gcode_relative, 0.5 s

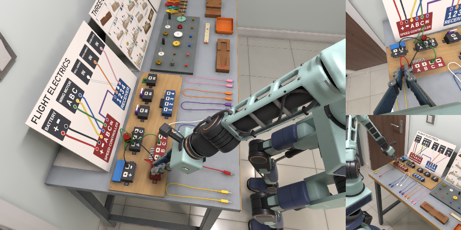R 566 190 77, 54 -1 -84, 0 -100 1, 8. Base. Camera 478 473 764, 8 -57 -82, -99 -13 -1

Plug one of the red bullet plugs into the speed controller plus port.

G91 G1 X0.0 Y0.0 Z0.0 A0.0 B0.0 C0.0 S0.0
